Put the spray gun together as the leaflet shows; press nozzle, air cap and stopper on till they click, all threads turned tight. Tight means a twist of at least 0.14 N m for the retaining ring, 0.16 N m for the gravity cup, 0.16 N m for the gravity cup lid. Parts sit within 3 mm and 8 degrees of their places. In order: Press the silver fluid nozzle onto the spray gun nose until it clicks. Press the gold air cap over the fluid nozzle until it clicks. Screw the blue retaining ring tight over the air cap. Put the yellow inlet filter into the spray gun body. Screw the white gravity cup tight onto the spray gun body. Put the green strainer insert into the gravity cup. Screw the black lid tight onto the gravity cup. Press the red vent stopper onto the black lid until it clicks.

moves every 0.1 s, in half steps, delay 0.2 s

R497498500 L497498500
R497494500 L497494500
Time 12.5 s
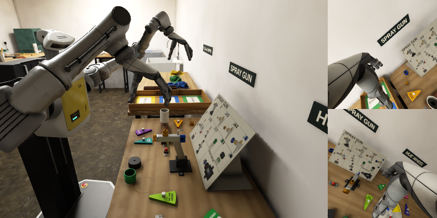C524 R488558396500600500599500489104t509490633i525612635m507613635r489613631e423542329 L523544531500600500401500511104t509510633i525388635m507387635r489387631e451542592

R497482500e504486501 L497482500e503486497
R497468500e503470500 L497466500e503468497
R497452500e504456501 L497452500e504456496
R497444500e504452504 L497444500e507454493
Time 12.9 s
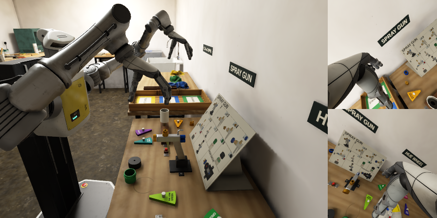C524 R488554396500600500599500489104t509490633i525612635m507613635r489613631e423539330 L523540531500600500401500511104t509510633i525388635m507387635r489387631e451538592

R497448500e506456503 L497446500e506456494
R497454500e504458501 L497452500e504456496
R497454500e504458501 L497456500e503458497
R497454500e503458503 L497454500e504458496
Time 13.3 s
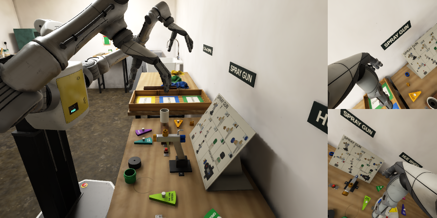C524 R487544396500600500599500489104t509490633i525612635m507613635r489613631e423529330 L523529531500600500401500511104t509510633i525388635m507387635r489387631e451528592

R497458500e503462500 L497458500e503462497
R497460500e503462500 L497460500e504462499
R497462500e503460500 L497462500e503462500
R499470501e501464499 L497468500e501464501
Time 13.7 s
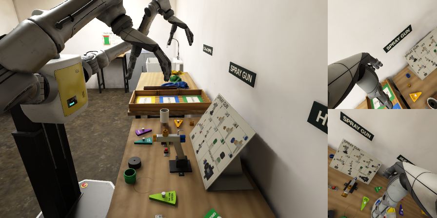C524 R487535396500600500599500489104t509490633i525612635m507613635r489613631e423520330 L523521531500600500401500511104t509510633i525388635m507387635r489387631e451520592

R497484500 L497484500
hold
hold
hold
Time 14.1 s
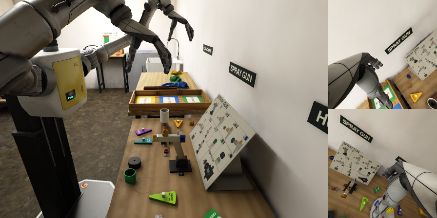C524 R487532396500600500599500489104t509490633i525612635m507613635r489613631e423515329 L523517531500600500401500511104t509510633i525388635m507387635r489387631e451515592

hold
hold
B498494492
B495482478
B490467462
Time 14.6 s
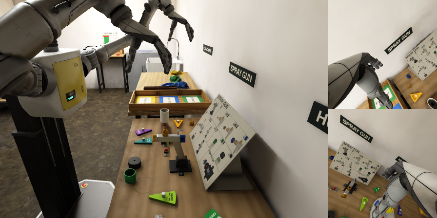C524 R487531395500600500599500488104t509490633i525612635m507613635r489613631e422515328 L524517530500600500401500512104t509510633i525388635m506387635r489387631e451515591

B486455448
B483447437
B481442430
B480441428
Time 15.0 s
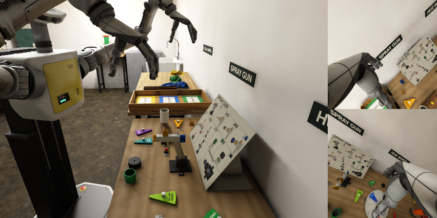C524 R468532361499600500597501475104t509490633i525612635m507613635r489613631e393516305 L523517489500600500403500525104t509510633i525388635m506387635r489387631e460515561

B481444432
B483450439
B487460451
B491472466
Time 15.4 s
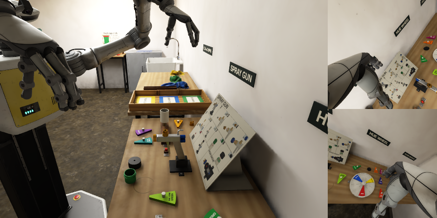C524 R433531320500600500590500457104t509490633i525612635m507613635r489613631e350515280 L512517435500600500410500544104t509510633i525388635m506387635r489387631e465515518

B496487483
hold
hold
hold
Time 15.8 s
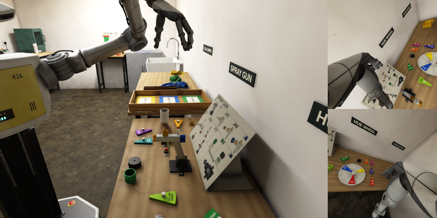C524 R420532308500600501587500451104t509490633i525612635m507613635r489613631e336515274 L506516418500600501413500549104t509510633i525388635m507387635r489387631e465515504

hold
hold
hold
hold
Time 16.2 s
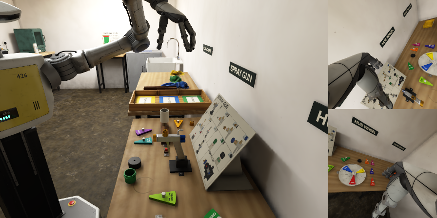C524 R422531310500600500587500451104t509490633i525612635m507613635r489613631e336515274 L508517420500600500413500549104t509510633i525388635m506387635r489387631e465515504

hold
hold
hold
hold
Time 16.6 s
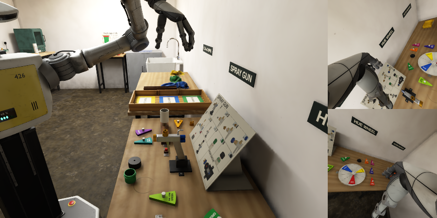C524 R421531310500600500587500451104t509490633i525612635m507613635r489613631e336515274 L508517420500600500413500549104t509510633i525388635m506387635r489387631e465515504

Li498500500m499514500r500505501
Li495500500m498542489r499529498
Li493500500m499560463r499563474
Li494500500m501548448r501562447
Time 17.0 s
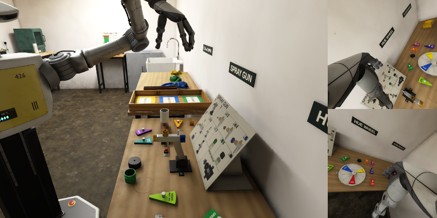C524 R421531310500600500587500451104t509490633i525612635m507613635r489613631e336515274 L507517419500600500413500549103t509510633i524388635m506395635r489390632e465515504

Li496500500m502523458r504535447
Lm501505479r503509468
Lr500502491
Lr500501495
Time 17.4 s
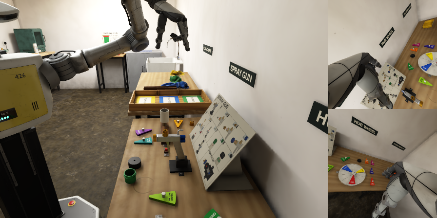C524 R421531310500600500587500451104t509490633i525612635m507613635r489613631e336515274 L507517420500600500413500549074t509510633i517388634m507452582r489456577e465515504

R500504503501500499500 L497504506t501495501i500503501
R508518509507500496500 L497518514t501492501i500506501
R520538514514500492500 L498538524t502490500i500509500
R531560523521500485500 L497566534500498500500t502490500i500510500
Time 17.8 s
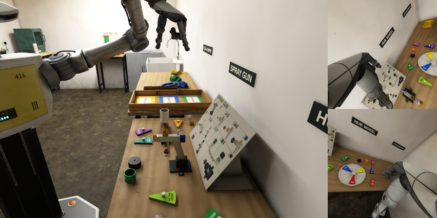C524 R422532310500600501587500451104t509490633i525612635m507613635r489613631e336517273 L507518420500600500413500549070t509507634i516391635m506453581r489457572e464516506

R539580529529498481500 L494592540t502490499i500509499
R546598536536496476500 L491612545500498500500t502490496i500510496
R552608539540496475500 L491620548500498500500t503490493i500510493
R555614539541494474500 L491626548t503490490i500510490
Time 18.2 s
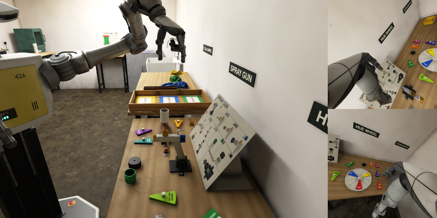C524 R431549317513597521588499452104t509490633i525612635m507613635r489613631e334529271 L507536428500600500412500548047t512492633i517406635m506453580r489457572e459523519

R556614540541492471500 L492626549500498500500t502490492i500510492
R555616542541490471500 L492626552t502490495i500510495e451508556
R555616542540488472500 L491624554500498500500t502492498i501510498
R556616540540486472500 L491622556i500502499
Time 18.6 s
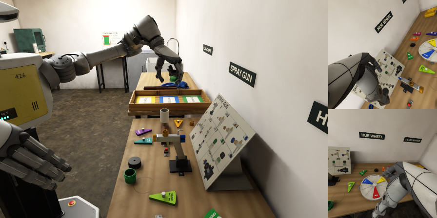C524 R444572326527583549590496457104t509490633i525612635m507613635r489613631e333551269 L506563438500600500412500547027t515479623i517420624m506453580r489457572e449527533

R555612539537486472500 L492622558499498501500i500503500
R551600535533486476500 L494620559t500497500i500502500
R541580527524488482500 L492618561500498500500t499503502i501506499m500500499r500500499
R527554519516494487500 L491618565t500501500i500501500m500501500
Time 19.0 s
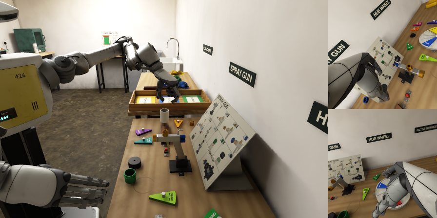C524 R454591334533564569593491464104t509490633i525612635m507613635r489613631e336578275 L504586449500600500411500546021t516475622i517424624m506453580r489457572e440527541

R514532511509498492500 L492618569t500498500
R504514504504498496500 L492614572m500500501
L492608566
R499500499501500499500 L494596556
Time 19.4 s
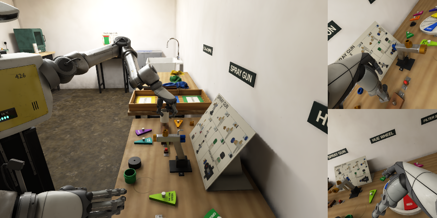C524 R460601338534554577594487468104t509490633i525612635m507613635r489613631e337590281 L503611462500600500411500546019t516474622i517426624m507454580r489457571e435529545

L495578541
R497498500 L497554523i500501500
L497532506
R497498500 L497514500
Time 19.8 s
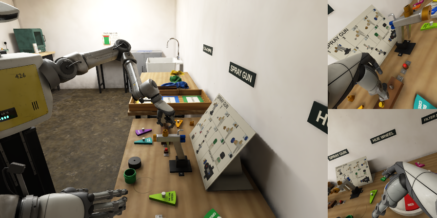C524 R460601338534553577594487468104t509490633i525612635m507613635r489613631e337591281 L502630473500600500411500546017t516473622i517426624m507453581r489457571e434536547

hold
hold
hold
hold
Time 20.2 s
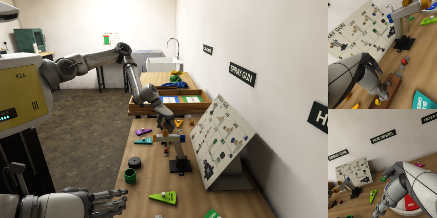C524 R460601338534553577594487468104t509490633i525612635m507613635r489613631e337591281 L502633473500600500411500545017t516472622i517426624m507453581r489457571e434538547

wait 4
R496496499 L497496500
R494496500 L496496499
L496496499
hold
hold
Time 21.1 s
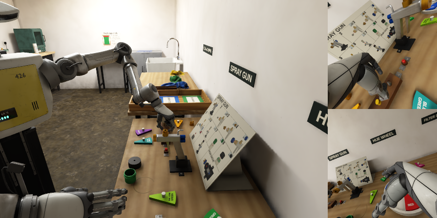C524 R459601338534554577594487468104t509490633i525612635m507613635r489613631e337591281 L502633473500600500411500545017t516472622i517426624m507453581r489457571e434537547

L496506501
L497516503
L496522504
L499524504
L497526503
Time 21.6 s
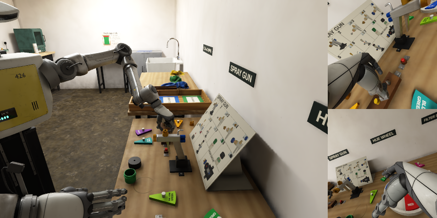C524 R459601338534553577594487468104t509490633i525612635m506613635r489613631e337591281 L502636474500600500411500546017t516472622i517426624m507453581r489457571e435540547

L497526500
L497524500e507522496
L497522500e507520496
L497516500e506514497
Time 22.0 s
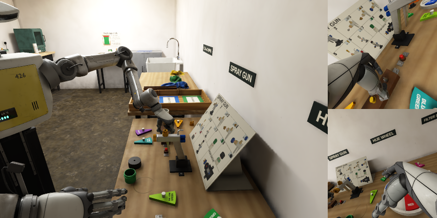C524 R459601338534553577594487468104t509490633i525612635m506613635r489613631e337591281 L502642474500600500411500545017t516472622i517426624m507453581r489457571e435544547

L497512500e504514499
hold
L497504500500498500500
R499500499 Li500499501
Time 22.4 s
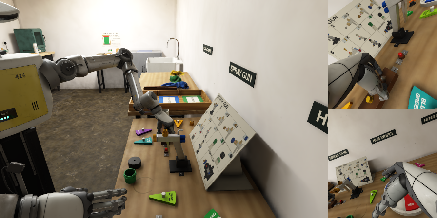C524 R459601338534553577594487468104t509490633i525612635m507613635r489613631e337591281 L502644474500600500411500545017t516472622i518427623m507453581r489457571e436546547

L497504500500500500500
hold
Lt500498500i500501501
L497500500t501495500i500504501
L497498500
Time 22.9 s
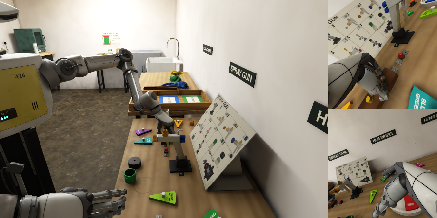C524 R459601338534553577594487468104t509490633i525612635m507613635r489613631e337591281 L502644474500600500411500545017t516472622i518427623m507453581r489457571e436546547

Lt501495500i501505500
Lt501495500i501505500
Lt501495500i501505500
Lt501495500i500505500
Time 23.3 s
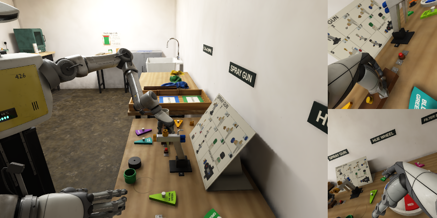C524 R459601338534553577594487468104t509490633i525612635m507613635r489613631e337591281 L502644474500600500411500545008t517466622i518431624m507453581r489457571e436546547

Lt500499500i500501500
R497498500 Lt500493497i501508496m500500498r500499499
Lt502485494i503515492m500500496r500500497
Lt502479491i504520489r500500497
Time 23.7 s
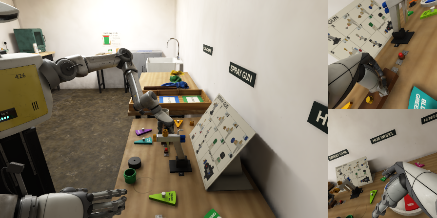C524 R459601338534553577594487468104t509490633i525612635m507613635r489613631e337591281 L502644474500600500411500545005t517464622i519433624m507453580r489457571e436546547

Lt502480492m500500497r500500497
Lt501485495i502514494m500500497r500500497
Lt500492498i501509497m500500497r500500497
Lt500492498i501508497m500500497r500500497
